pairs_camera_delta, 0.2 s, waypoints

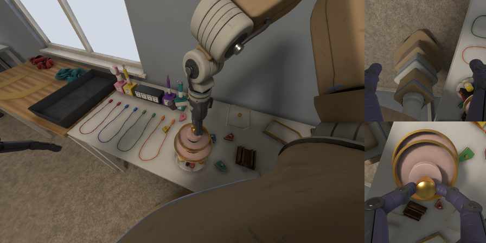R 48 22 450, 1 62 79, -10 -78 62, 22, tips 0 -19 145, 0 19 146. L -340 124 271, 0 62 79, 20 -77 61, 126, tips 0 75 146, 0 -74 147. Base. Head -29 52. Camera 612, 0 -62 -79

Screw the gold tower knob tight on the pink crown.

R: position x=+0 y=+3 z=+3 rotation rx=+0.4 ry=+18.0 rz=+22.7 grip=-14 thumb thumb_x=+0 thumb_y=+27 thumb_z=-14 index index_x=+0 index_y=-41 index_z=-24 | L: position x=+0 y=+0 z=+0 thumb thumb_x=+0 thumb_y=+0 thumb_z=+0 index index_x=+0 index_y=+0 index_z=+0 | base forward=+0 left=+0 turn_left=+0.0
